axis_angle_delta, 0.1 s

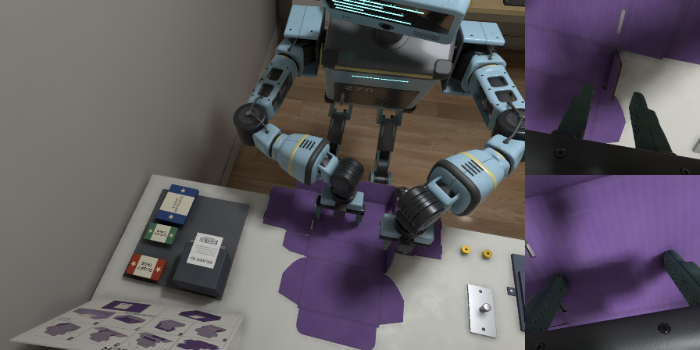R 532 -52 835, 8 0 -100, 1 100 0, 104. L 630 99 926, 1 0 -100, 0 100 0, 38. Base. Camera 1036 -83 1812, -52 -20 -83, -24 97 -7

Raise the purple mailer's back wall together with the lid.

right position: -0.2 -0.1 -1.5; rotation: -0.44 0.42 0.79 0.7; gripper: 10.4
left position: 1.1 0.0 -2.6; rotation: 0.11 0.99 0.00 3.5; gripper: 2.8
